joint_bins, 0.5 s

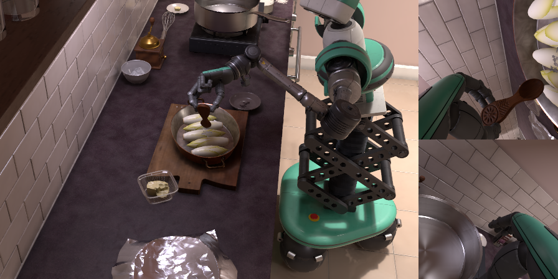R joints 127 56 -51 119 -108 113 -121, 458 -220 286, 35 -6 -94, 92 -16 35, 96, tips 15 -12 123, 21 106 124, 4 106 125, -13 107 122, -28 104 102. L joints 81 92 -41 114 37 -80 -15, 512 577 181, 8 92 -38, -99 10 3, 32, tips 14 -22 124, 24 -68 125, 6 -69 125, -10 -43 56, -22 -42 51. Torso joints 135. Camera 314 1981 1176, 10 -78 -62, -99 -15 3

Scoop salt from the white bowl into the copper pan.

129 127 128 127 128 129 128 255 128 128 128 128 128 128 128 128 128 128 128 128 128 128 128 168 55 125 85 126 96 114 46 128 128 128 128 128 128 128 128 128 128 128 128 128 128 128 127
